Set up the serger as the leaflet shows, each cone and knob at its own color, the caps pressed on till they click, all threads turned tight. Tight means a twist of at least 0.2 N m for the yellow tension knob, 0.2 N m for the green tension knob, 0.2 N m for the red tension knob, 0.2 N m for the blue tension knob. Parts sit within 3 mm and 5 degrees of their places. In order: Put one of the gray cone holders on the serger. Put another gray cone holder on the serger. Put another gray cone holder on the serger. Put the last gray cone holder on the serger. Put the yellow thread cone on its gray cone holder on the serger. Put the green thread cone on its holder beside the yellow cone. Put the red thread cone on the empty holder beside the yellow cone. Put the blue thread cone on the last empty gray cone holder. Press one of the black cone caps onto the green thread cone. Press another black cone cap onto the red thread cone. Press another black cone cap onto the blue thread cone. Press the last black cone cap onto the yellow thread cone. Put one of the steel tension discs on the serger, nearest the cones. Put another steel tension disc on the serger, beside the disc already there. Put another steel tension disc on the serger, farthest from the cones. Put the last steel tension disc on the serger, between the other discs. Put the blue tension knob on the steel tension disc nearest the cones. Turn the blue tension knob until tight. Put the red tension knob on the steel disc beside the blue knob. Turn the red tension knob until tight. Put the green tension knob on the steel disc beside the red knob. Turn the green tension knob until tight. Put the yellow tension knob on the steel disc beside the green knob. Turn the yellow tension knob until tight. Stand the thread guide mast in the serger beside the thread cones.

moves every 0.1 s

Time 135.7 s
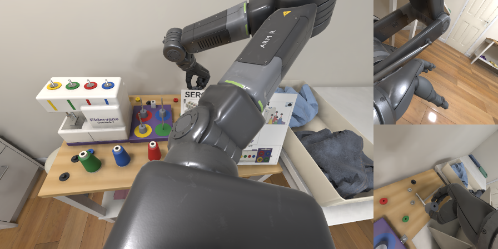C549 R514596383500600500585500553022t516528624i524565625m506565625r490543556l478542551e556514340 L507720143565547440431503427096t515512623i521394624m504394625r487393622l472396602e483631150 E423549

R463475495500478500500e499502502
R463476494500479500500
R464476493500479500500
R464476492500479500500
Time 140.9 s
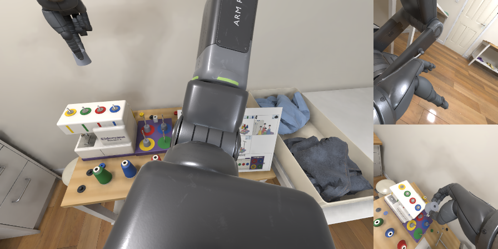C549 R430543348500600500451500587022t515528624i523565625m507565625r490543556l478542551e518498345 L499721144565547440431503427096t515512623i521394624m504394625r487393622l472396602e477632155 E423549

B493508467
B491510455
B490513444
B489515436
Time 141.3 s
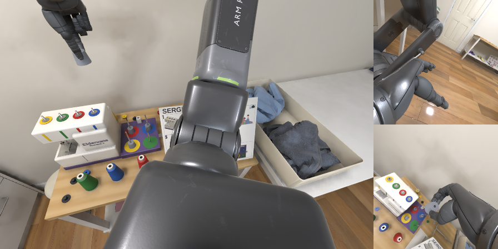C549 R430543348500600500451500587022t515528624i523565625m507565625r490543556l478542551e516498346 L499721144565547440431502427096t515512623i521394624m504394625r487393622l472396602e477632156 E423549

B487517430
B486518425
B486519421
B486519420
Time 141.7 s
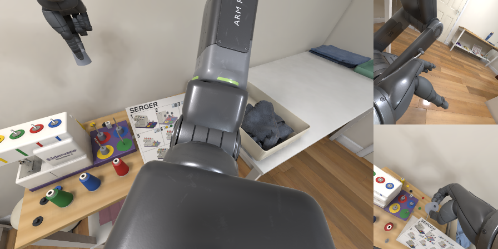C549 R430543348500600500451500587022t515528624i523565625m507565625r490543556l478542551e515498347 L499721145565547440431502427096t515512623i521394624m504394625r487393622l472396602e477632156 E423549

B486518422
B486518424
B487516430
B489515437
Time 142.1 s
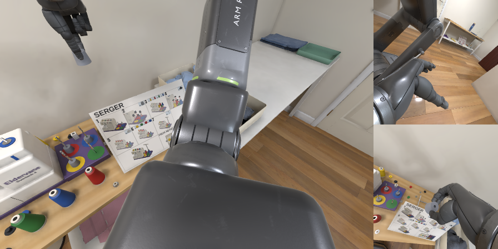C549 R430543348500600500451500587022t515528624i523565625m507565625r490543556l478542551e516498347 L499721145565547440431503427096t515512623i521394624m504394625r487393622l472396602e477632156 E423549

B491513446
B492510456
B494507469
B496504480
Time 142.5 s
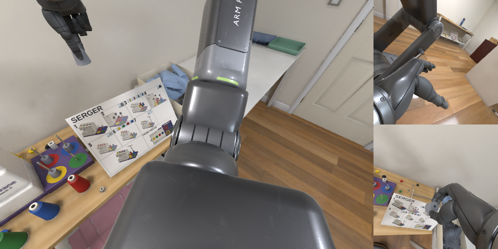C549 R430543348500600500451500587022t515528624i523565625m507565625r490543556l478542551e518498346 L499721145565547440431503427096t515512623i521394624m504394625r487393622l472396602e476632156 E423549

hold
hold
hold
hold
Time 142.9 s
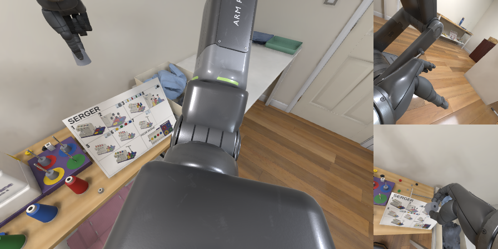C549 R430543348500600500451500587022t515528624i523565625m507565625r490543556l478542551e519498345 L499721145565547440431503427096t515512623i521394624m504394625r487393622l472396602e476632155 E423549

Rt503526491
hold
hold
hold
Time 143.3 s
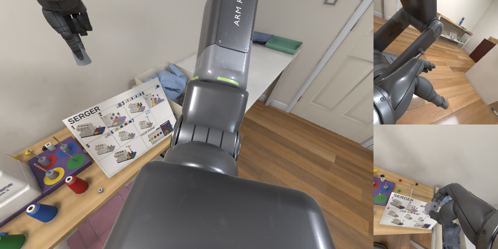C549 R430543348500600500451500587022t515528624i523565625m507565625r490543556l478542551e519498345 L499721145565547440431503427096t515512623i521394624m504394625r487393622l472396602e476632156 E423549

hold
R500499500
R502499499 B502500502
R505499499500501500500 B504499503
